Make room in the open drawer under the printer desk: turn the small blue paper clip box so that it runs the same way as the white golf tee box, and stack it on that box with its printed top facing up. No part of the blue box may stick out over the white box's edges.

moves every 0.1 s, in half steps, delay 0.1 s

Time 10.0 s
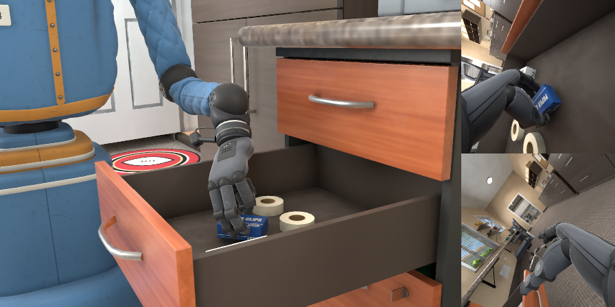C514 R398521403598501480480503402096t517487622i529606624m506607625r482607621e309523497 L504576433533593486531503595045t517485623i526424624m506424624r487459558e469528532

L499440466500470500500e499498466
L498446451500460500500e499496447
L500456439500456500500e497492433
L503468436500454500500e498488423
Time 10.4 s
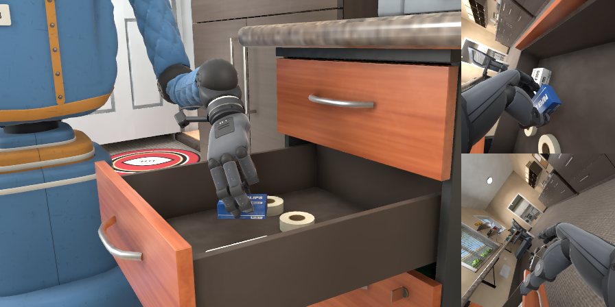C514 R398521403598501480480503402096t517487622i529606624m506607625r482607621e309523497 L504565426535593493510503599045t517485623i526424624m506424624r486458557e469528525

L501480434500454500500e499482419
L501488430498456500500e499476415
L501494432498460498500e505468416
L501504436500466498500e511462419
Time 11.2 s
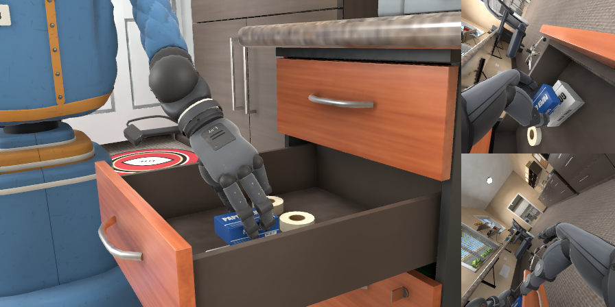C514 R398521403598501480480503402096t517487622i529606624m506607625r482607621e309523497 L506563399534593513457503590045t517485623i526424624m506424624r486458557e471517493

hold
hold
L498504502
L498512500
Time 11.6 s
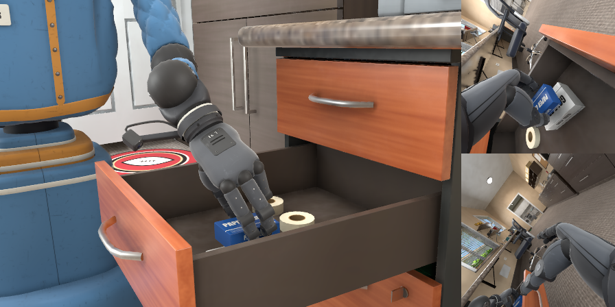C514 R398521403598501480480503402096t517487622i529606623m506607625r482607621e309523497 L506564398534593513456504590045t517485623i526424624m506424624r486458557e472516492

L498516500500498500500
L498512500
L498508502
L498506502
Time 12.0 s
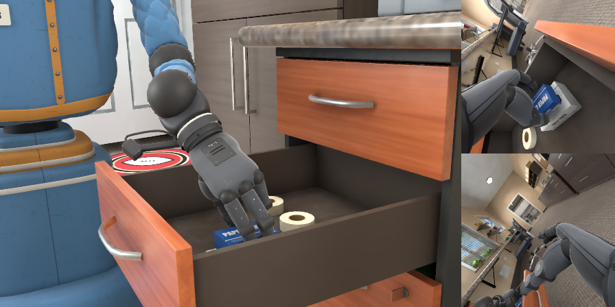C514 R398521403598501480480503402096t517487622i529606624m506607625r482607621e309523497 L505567398534593513455504589045t517485623i526424624m506424624r486458557e471516491

hold
hold
hold
Lt500493500i500504500m500504500
Lt499500500i500501500m500501500
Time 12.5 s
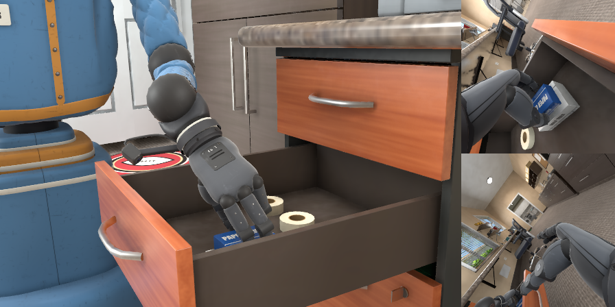C514 R398521403598501480480503402096t517487622i529606624m506607625r482607621e309523497 L505569398534593513455503589045t517486623i526424624m506424624r486458557e471516491

Lt500501500i500499500m500499500
L500498502t500501500i500498500m500498500
Lt501501500i500497500m500497500
Lt500502500i500497500m500497500
Lt500508500i501491500m500491500r500501504
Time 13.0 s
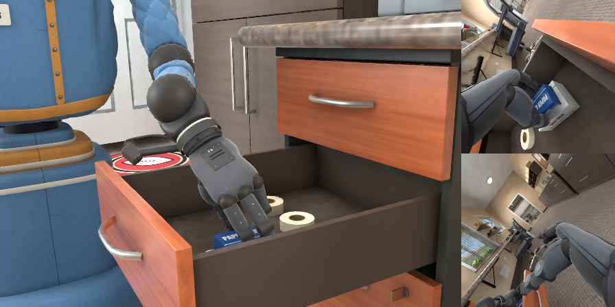C514 R398521403598501480480503402096t517487622i529606623m506607625r482607621e309523497 L505569398534593513456504589050t517488624i526421625m506421625r486458557e471516491

Lt500507500m500491500r500501505
Li501493500r500501505
Lt500501500r500501505
Lr500501505
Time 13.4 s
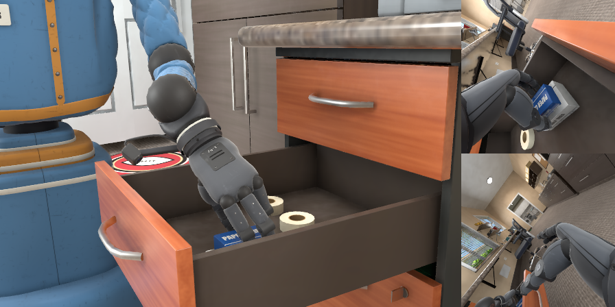C514 R398521403598501480480503402096t517487622i529606624m506607625r482607621e309523497 L505569398534593513456504589066t516495624i527413625m506412625r487459562e471516491

hold
L500486502
L499470504r500500501
L496450512498500502500e526498514
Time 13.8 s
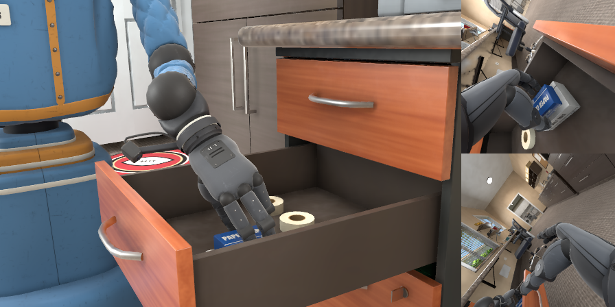C514 R398521403598501480480503402096t517487622i529606624m506607625r482607621e309523497 L505567398534593513456504589066t516494624i527412625m506412625r487460566e471516492

L493434519496502501500e547498526
L490422533488504502500e548506547
L481418550477508507500e529524572
L478420562473510508500e513530584
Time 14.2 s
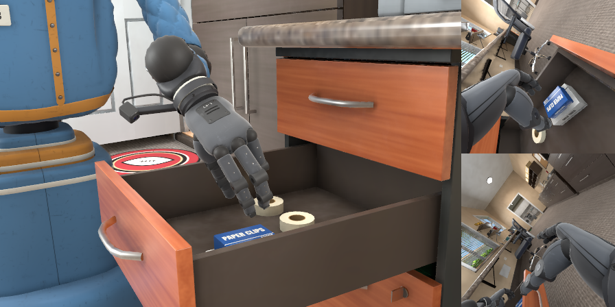C514 R398521403598501480480503402096t517487622i529606624m506607625r482607621e309523497 L503552403532594505458510590066t516494624i527412625m506412625r487460567e479517499

L478432562475508507500e509524582
L481448554479506505500
L484462542485504504500
L490474527492502503500
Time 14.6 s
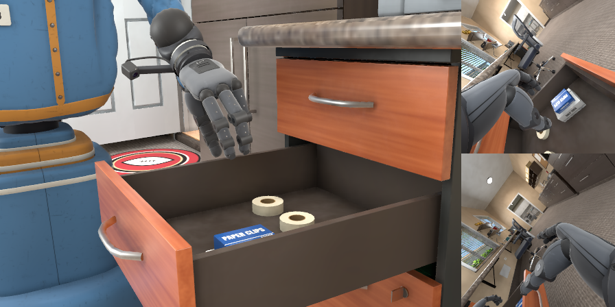C514 R398521403598501480480503402096t517487622i529606623m506607625r482607621e309523497 L498539415528595486462524589066t516494624i527412625m506412625r487460567e481522516

L494488511
hold
hold
hold
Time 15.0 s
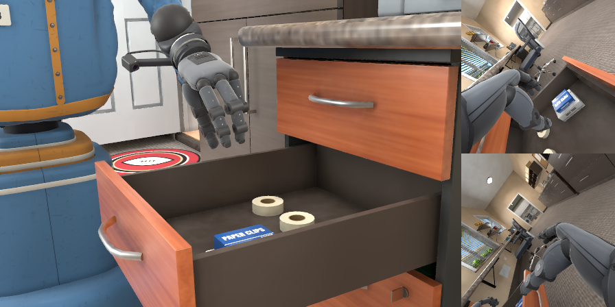C514 R398521403598501480480503402096t517487622i529606624m506607625r482607621e309523497 L497537417527595484463526589066t516494624i527412625m506412625r487460567e482523520

hold
hold
hold
L500496502
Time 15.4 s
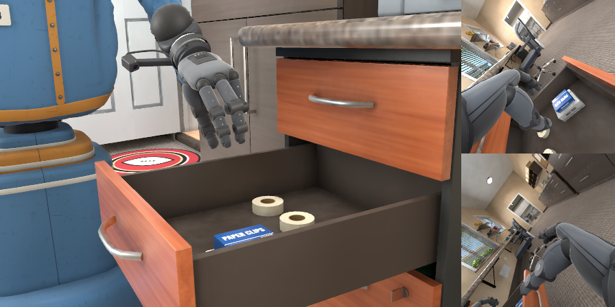C514 R398521403598501480480503402096t517487622i529606624m506607625r482607621e309523497 L497537417527595484462526589066t516494624i527412625m506412625r487460567e482523520

hold
hold
hold
hold
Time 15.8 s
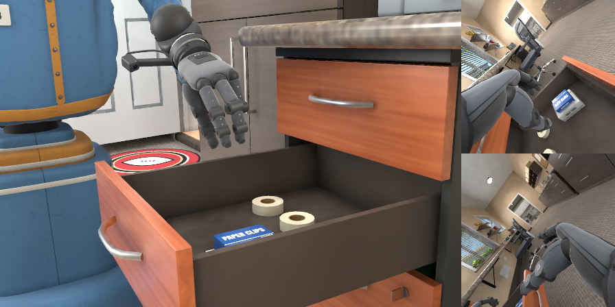C514 R398521403598501480480503402096t517487622i529606624m506607625r482607621e309523497 L497537417527595484462526589066t516494624i527412625m506412625r487460567e482523520

done
